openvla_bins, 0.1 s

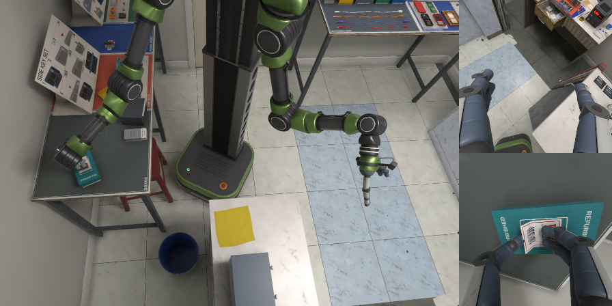R -665 39 1367, -12 37 92, 46 84 -28, 24, tips 0 -24 146, 12 18 146, -12 18 146. L 522 122 1087, 42 76 50, -61 64 -46, 126, tips 0 75 145, 12 -74 147, -12 -74 147. Base. Camera 1332, 6 -46 -89

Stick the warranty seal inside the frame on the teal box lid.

128 128 128 128 128 128 139 128 124 128 128 132 128 128 131 128 128 128 128 128 128 128 255 128 128 128 128 128 128 128 128 128 128 128 128
